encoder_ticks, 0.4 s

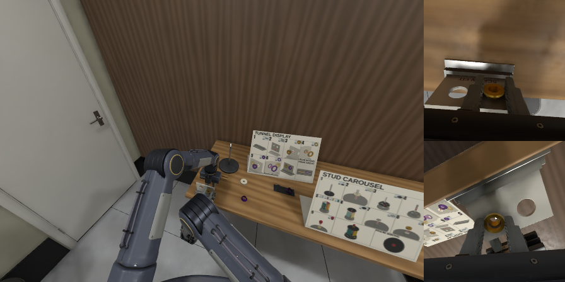R joints -54 95 -13 85 -111 83 5, 537 71 63, 97 -26 0, 24 91 34, 29. L joints -16 63 -3 68 -20 58 11, 575 61 66, -3 1 -100, -27 -96 0, 29. Torso joints 594. Base. Camera 61 9 774, 81 7 -59, 9 -100 0
1439,3125,1895,3015,781,2989,2109,29,1866,2769,2014,2820,1822,2704,2177,29,594,0,0,2048

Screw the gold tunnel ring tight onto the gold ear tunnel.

1444,3126,1889,3009,777,2983,2107,0,1866,2763,2013,2831,1821,2698,2179,0,594,0,0,2048
